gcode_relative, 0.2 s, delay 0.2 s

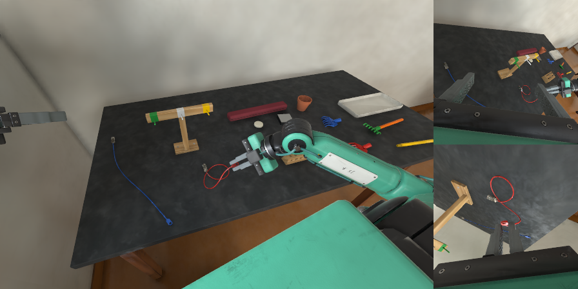R 428 -247 115, 41 55 -73, -84 -8 -53, 11. L 599 167 323, 43 -78 -46, -71 -60 36, 110. Camera 126 -35 586, 63 -30 -72, -43 -90 0

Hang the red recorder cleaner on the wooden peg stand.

T1 G91 G1 X36.9 Y28.3 Z17.3 A-7.6 B-8.1 C7.4 S8.6
T2 G91 G1 X0.3 Y0.5 Z-0.2
